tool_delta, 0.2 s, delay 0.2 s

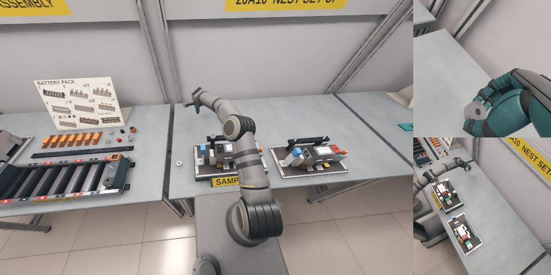R -58 602 678, 0 100 0, -10 0 100, 22, tips 13 21 104, 18 56 106, 3 55 105. Base. Head -6 53. Camera 690, 0 80 61, 100 0 0

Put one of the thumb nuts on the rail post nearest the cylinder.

R499500486500500500485t502517495i499487496m500495498 B500500500
